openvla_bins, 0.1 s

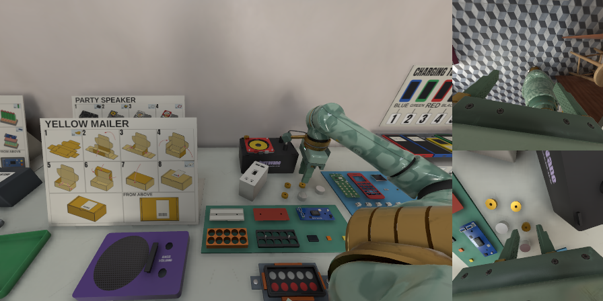R 268 85 574, -1 82 57, 16 -56 81, 34. L -425 442 -109, 0 83 56, 20 -55 81, 110. Base. Head -44 34. Camera 1263, 0 -83 -56

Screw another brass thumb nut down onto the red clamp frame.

128 129 128 128 127 128 80 128 128 128 128 128 128 255 128 128 128 128 128
